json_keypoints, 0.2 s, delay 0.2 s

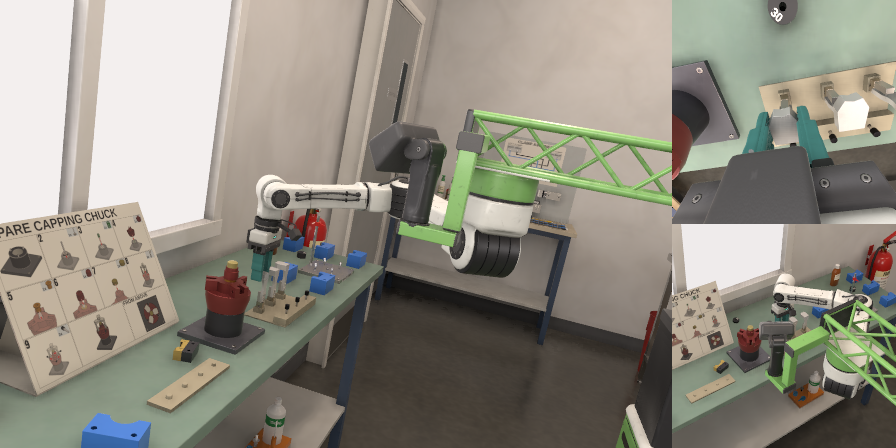R 873 -189 106, 0 0 -100, 0 -100 0, 30. Base. Camera 296 1124 564, 28 -94 -20, -93 -32 17
{"arm": {"points": [872.8, -188.5, 226.1, 872.5, -164.0, 106.0, 872.6, -213.8, 106.2]}, "base": [0.0, 0.0, 0.000]}

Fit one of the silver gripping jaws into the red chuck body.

{"arm": {"points": [872.0, -174.8, 284.7, 869.4, -165.5, 164.6, 874.4, -184.8, 164.7]}, "base": [0.0, 0.1, 0.000]}
